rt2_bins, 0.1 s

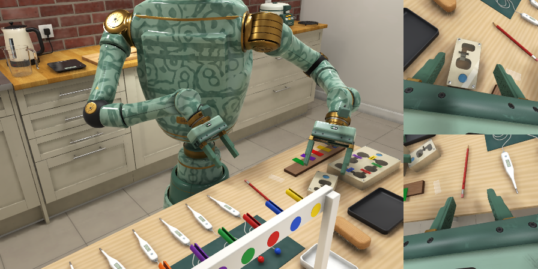R 310 182 78, 33 68 -66, 85 -52 -10, 58. L 269 452 71, 71 -18 -68, -24 -97 1, 89. Camera 1142 367 575, -86 -27 -44, -28 96 -3

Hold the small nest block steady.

0 124 138 126 127 126 130 139 126 129 127 128 128 128 56
